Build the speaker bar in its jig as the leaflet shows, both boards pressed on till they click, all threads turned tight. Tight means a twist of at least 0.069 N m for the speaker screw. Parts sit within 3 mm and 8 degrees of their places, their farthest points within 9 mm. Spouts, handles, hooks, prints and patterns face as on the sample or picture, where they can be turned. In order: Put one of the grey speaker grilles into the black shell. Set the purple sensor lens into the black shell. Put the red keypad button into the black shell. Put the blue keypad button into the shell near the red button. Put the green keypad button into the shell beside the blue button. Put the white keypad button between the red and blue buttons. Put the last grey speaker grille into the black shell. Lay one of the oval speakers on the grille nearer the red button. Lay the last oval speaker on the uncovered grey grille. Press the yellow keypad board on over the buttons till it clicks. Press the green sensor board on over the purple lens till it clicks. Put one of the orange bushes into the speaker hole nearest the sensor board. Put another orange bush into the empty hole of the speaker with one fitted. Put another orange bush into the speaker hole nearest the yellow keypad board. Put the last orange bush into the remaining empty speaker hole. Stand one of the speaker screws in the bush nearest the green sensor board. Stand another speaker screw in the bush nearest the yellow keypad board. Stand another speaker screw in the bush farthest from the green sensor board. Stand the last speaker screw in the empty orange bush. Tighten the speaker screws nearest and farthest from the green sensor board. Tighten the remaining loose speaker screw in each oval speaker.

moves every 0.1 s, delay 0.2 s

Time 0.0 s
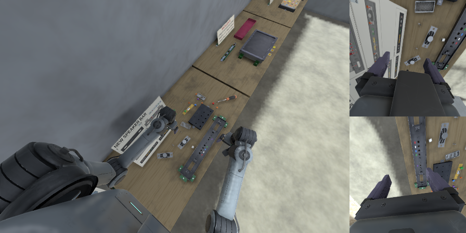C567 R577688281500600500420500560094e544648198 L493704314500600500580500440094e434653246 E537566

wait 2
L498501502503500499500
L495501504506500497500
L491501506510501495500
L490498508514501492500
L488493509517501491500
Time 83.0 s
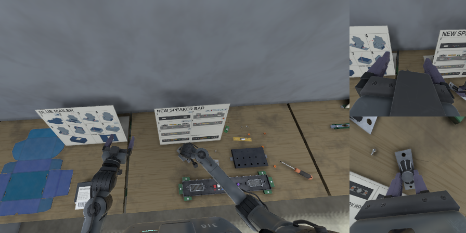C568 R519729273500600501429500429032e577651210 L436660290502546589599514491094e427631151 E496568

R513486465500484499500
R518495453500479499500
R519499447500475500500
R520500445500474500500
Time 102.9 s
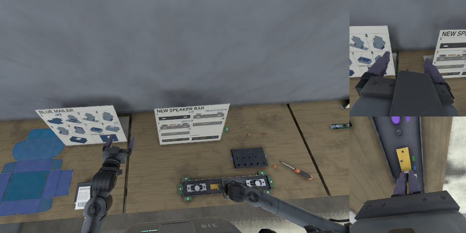C568 R576731224500600500506500400011e635612199 L436660290502546589599514491094e427631151 E496568

R500512500
R500512500
hold
hold
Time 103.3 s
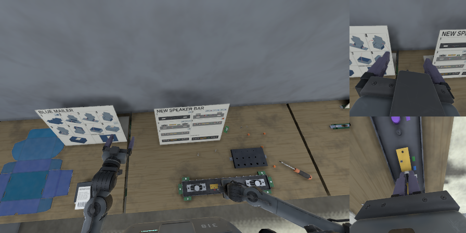C568 R576731224500600500506500400011e635613198 L436660290502546589599514491094e427631151 E496568

R500509500
R500506500
R500503500
R500501500500500500510
R500500500500500500506
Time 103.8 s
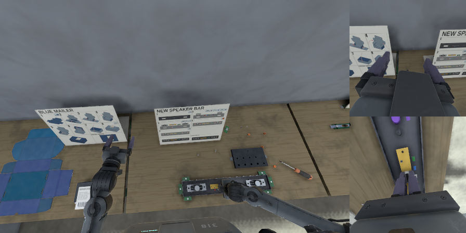C568 R576731224500600500506500400011e635613198 L436660290502546589599514491094e427631151 E496568

hold
hold
hold
hold
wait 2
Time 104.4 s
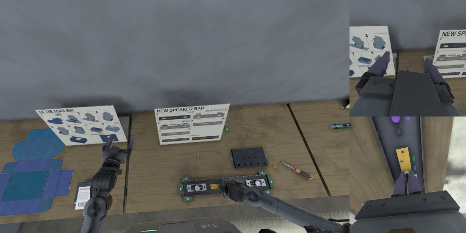C568 R576731224500600500506500400011e635613199 L436660290502546589599515491094e427631151 E496568

hold
hold
R499491500
R500481501
R503475507500498500500
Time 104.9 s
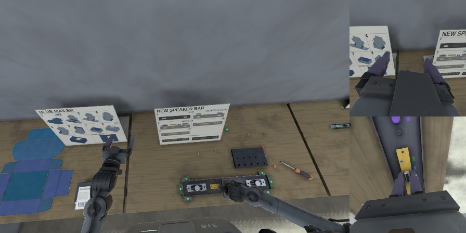C568 R576731224500600500506500400017e635613199 L436660290502546589599515491094e427631151 E496568

R505475515500495500508
R508484530501491500500
R512495543502487500500
R515500553502484500500
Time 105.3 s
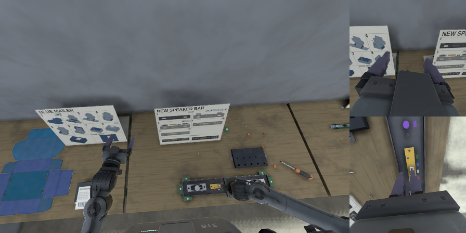C568 R577720228500600501511501401017e639607202 L436660290502546589599514491094e427631151 E496568

R516500556501483501500
R515500558501483501500
R516500558502482501500
R516500557502482501500
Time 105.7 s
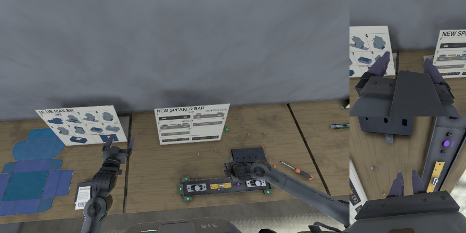C568 R585720251499600503535504406025e639608210 L436660290501546589599515491094e427631151 E496568

R516500557502483501500
R516500557502483501500
R516500557502483501500
R516500557502483501500
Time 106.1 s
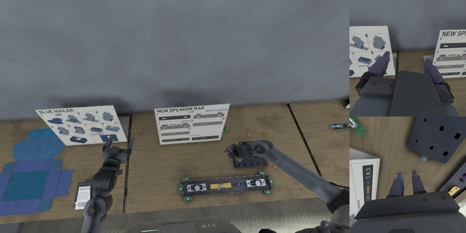C568 R592720277496600506558507419025e636612220 L436660290501546589599515491094e427631151 E496568

R516500557501483501500
R516500556501483501500
R515500554502483501500
R512502543501487501500
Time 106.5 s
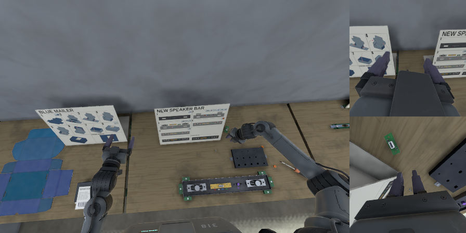C568 R599720302492600506577510437025e630617234 L436660290501546589599515491094e427631151 E496568

R509506530501491501500
R505514516501495500500
R502520505
R500514500
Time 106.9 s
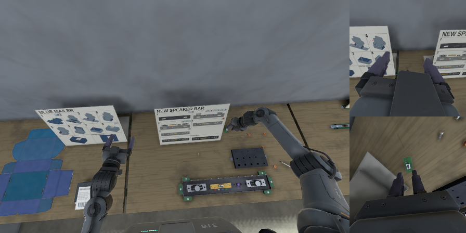C568 R604722319489599506587513452025e621618249 L436660290501546589599515491094e427631151 E496568

R501505500500500500500
hold
hold
R498507500
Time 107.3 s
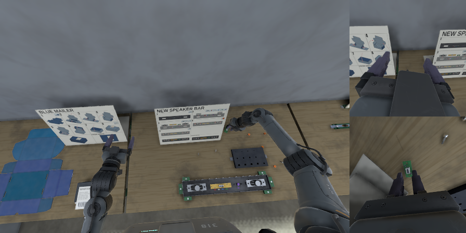C568 R605727319489599506587512453025e618620252 L436660290502546589599514491094e427631151 E496568

R498515501
R498517501
R499515501
R500512500
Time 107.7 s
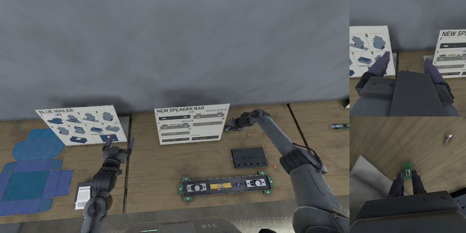C568 R604731320489599506587512453025e615621253 L436660290501546589599515491094e427631151 E496568

R499508500
R500504500
hold
hold
